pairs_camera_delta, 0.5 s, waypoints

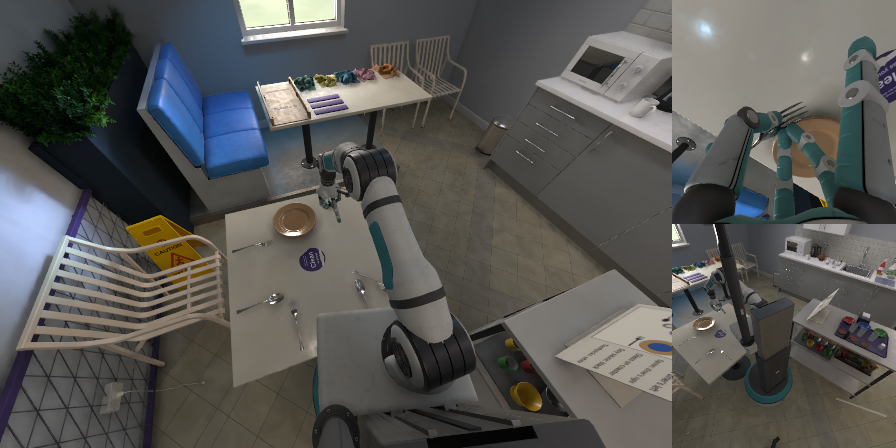R -35 -88 1060, 0 59 81, -99 13 -10, 9, tips 0 -17 147, 100 -33 140, 7 8 148, -5 8 147, -94 -31 144. Base. Head -5 54. Camera 947, 0 -59 -81

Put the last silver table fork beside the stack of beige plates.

position x=+9 y=+13 z=+92 rotation rx=+0.4 ry=-4.8 rz=-6.9 grip=-9 thumb thumb_x=+0 thumb_y=+22 thumb_z=-13 index index_x=+0 index_y=+0 index_z=+0 middle middle_x=-13 middle_y=-17 middle_z=-13 ring ring_x=+10 ring_y=-15 ring_z=-12 little little_x=-5 little_y=-1 little_z=-4 | base forward=+0 left=+0 turn_left=+0.0
